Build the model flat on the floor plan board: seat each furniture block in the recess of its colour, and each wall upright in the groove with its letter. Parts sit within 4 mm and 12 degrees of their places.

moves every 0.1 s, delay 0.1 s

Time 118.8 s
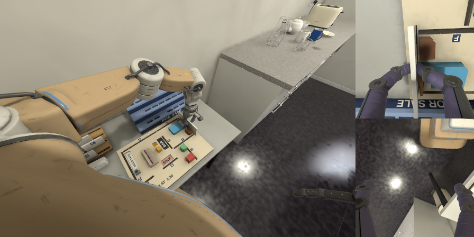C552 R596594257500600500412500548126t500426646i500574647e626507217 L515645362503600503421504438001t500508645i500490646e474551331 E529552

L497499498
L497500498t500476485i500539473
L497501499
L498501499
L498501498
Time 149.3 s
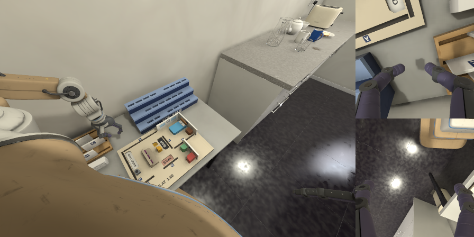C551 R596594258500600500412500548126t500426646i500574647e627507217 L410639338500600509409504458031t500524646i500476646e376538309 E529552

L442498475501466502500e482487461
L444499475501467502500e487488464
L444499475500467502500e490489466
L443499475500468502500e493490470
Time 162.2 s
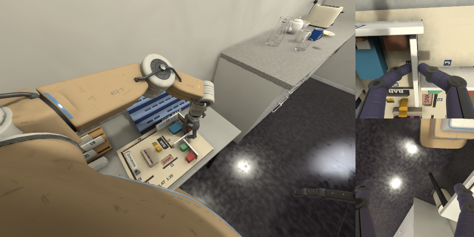C551 R596594257500600500412500548126t500426646i500574647e626506217 L511647343484599493561504421008t500514645i500489646e481547327 E529552

Lt500501500i500497500
L498497499t500501500i500497500
L498492499
L498484499t500501501
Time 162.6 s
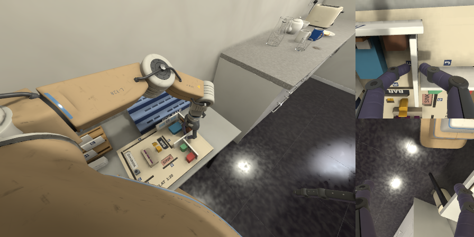C551 R596594257500600500412500548126t500426646i500574647e626506217 L511647342484599493561504421014t500515645i500485646e481546327 E529552

L498475500t500501501
L498472499
L498478499
L498485499
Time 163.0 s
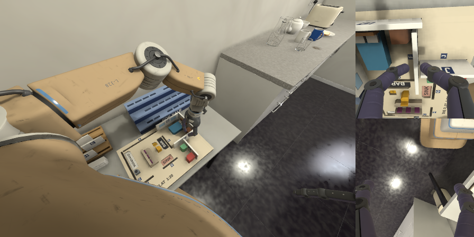C551 R596594257500600500412500548126t500426646i500574647e626506217 L511639343485599493561504421016t500517646i500484646e479540330 E529552

hold
hold
hold
hold
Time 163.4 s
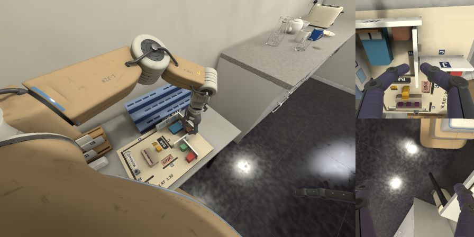C551 R596594257500600500412500548126t500426646i500574647e626506217 L511635343485599493561504421016t500517646i500484646e478537330 E529552

hold
B496503509
B488508525
B479512541
B476514547
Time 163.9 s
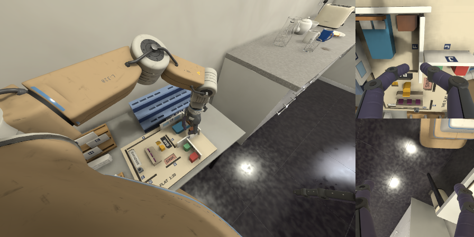C552 R595594257500600500412500548126t500426646i500574647e625506215 L510635342484598493561504421016t500517646i500484646e479537331 E528552

B478513543
B486509528
hold
hold
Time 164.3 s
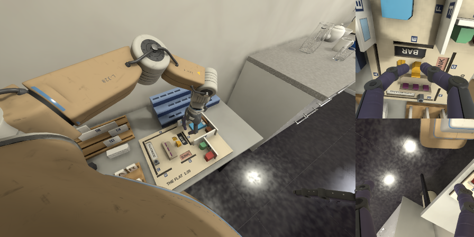C551 R597593258500600500412501548126t500426646i500574647e628506217 L512635343485599493561504421016t500517646i500484646e481537331 E529552

hold
hold
hold
hold
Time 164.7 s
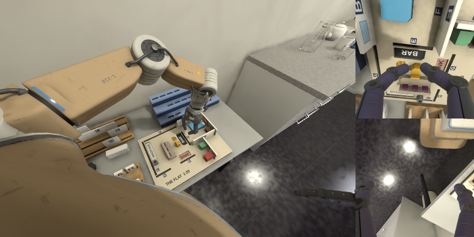C552 R596594257500600500412500548126t500426646i500574647e625506217 L511635342484599493561504421016t500517646i500484646e478537330 E529552

hold
hold
hold
hold
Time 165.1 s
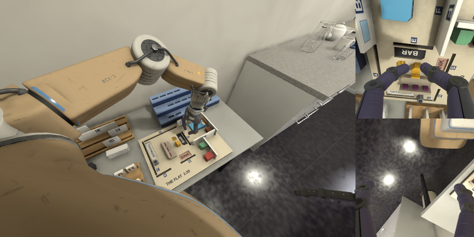C551 R596594257500600500412500548126t500426646i500574647e626506217 L511635343484599493561504421016t500517646i500484646e478537330 E529552

L492499499500497500500t500511500i500489500
L484499499500494499500t500518500i500482500
L471498498501488499500
L459498497501483499500
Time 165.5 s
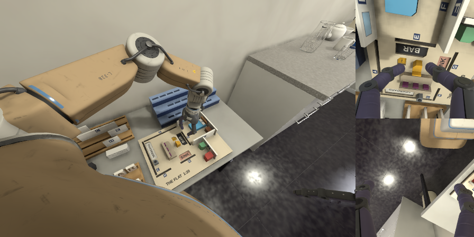C551 R596594257500600500412500548126t500426646i500574647e625506217 L507635342486599492566504425039t500529646i500473647e475537333 E529552

L448498495501478499500
L439499493501473498500
L435499491501472498500
L433499489501472499500
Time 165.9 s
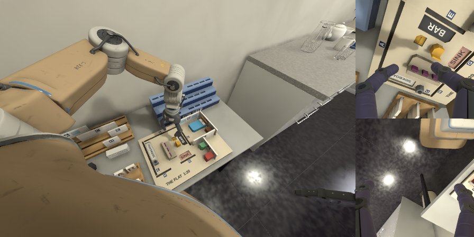C552 R596594257500600500412500548126t500426646i500574647e626507217 L481635340492599490590503457052t500535646i500466646e442536343 E529552

L435498487501473500500
L436499486501472500500
L436499484501472500500
L437499482501473500500
